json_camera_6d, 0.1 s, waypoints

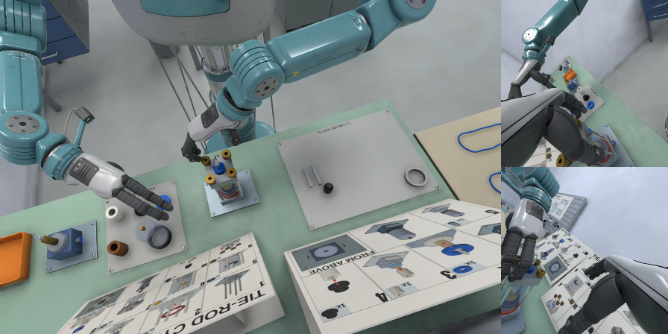R -187 58 512, 55 46 70, 67 27 -69, 96, tips 15 -12 123, 21 106 124, 4 106 125. L -75 -44 595, 10 43 90, 95 -30 4, 71, tips 15 -5 124, 21 -90 125, 3 -92 125. Base. Camera 669, -10 -43 -90
{"right": {"position": [-0.187, 0.058, 0.512], "rotation": [0.509, -0.847, 0.154, 0.666, 0.274, -0.694], "gripper": 0.096, "thumb": [0.015, -0.012, 0.123], "index": [0.021, 0.106, 0.124], "middle": [0.004, 0.106, 0.125]}, "left": {"position": [-0.075, -0.044, 0.595], "rotation": [-0.286, -0.849, 0.443, 0.953, -0.302, 0.036], "gripper": 0.071, "thumb": [0.015, -0.005, 0.124], "index": [0.021, -0.090, 0.125], "middle": [0.003, -0.092, 0.125]}, "base": [0.000, 0.000, 0.000]}

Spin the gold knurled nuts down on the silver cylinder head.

{"right": {"position": [-0.188, 0.059, 0.512], "rotation": [0.510, -0.847, 0.154, 0.666, 0.275, -0.694], "gripper": 0.096, "thumb": [0.015, -0.012, 0.123], "index": [0.021, 0.106, 0.124], "middle": [0.004, 0.106, 0.125]}, "left": {"position": [-0.082, 0.004, 0.575], "rotation": [-0.280, -0.853, 0.440, 0.955, -0.296, 0.033], "gripper": 0.070, "thumb": [0.015, -0.004, 0.124], "index": [0.022, -0.088, 0.125], "middle": [0.004, -0.089, 0.125]}, "base": [0.000, 0.000, 0.000]}
